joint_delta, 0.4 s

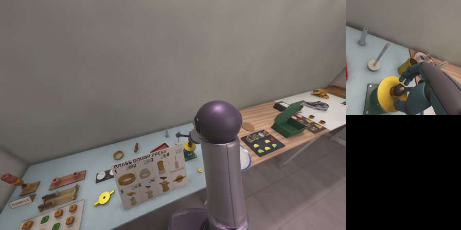R joints -21 31 -16 116 28 -3 -12, 544 57 149, 0 0 -100, 100 -9 0, 38, tips 15 20 124, 24 74 125, 6 74 126, -10 40 66, -22 40 59. Torso joints 680. Base. Camera 27 159 825, 77 4 -63, 5 -100 0

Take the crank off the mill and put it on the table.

R500500500500500500500488t500506500i500493500m500492500r500500499l500500500 B500500500
